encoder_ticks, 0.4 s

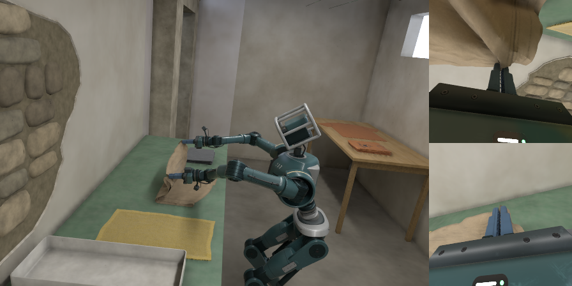R joints 95 59 -94 96 -163 37 -101, 684 -308 224, 99 4 -14, 3 -100 -1, 4. L joints 107 12 -126 87 -164 66 -61, 683 54 141, 99 3 -14, -4 100 0, 4. Torso joints 258. Base. Camera 376 1596 866, 6 -95 -31, -99 -9 10
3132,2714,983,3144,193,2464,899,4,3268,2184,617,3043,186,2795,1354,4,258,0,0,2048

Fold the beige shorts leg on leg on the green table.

2733,2708,1450,3217,188,2525,675,0,3280,2175,585,3078,186,2821,1396,0,259,0,0,2048
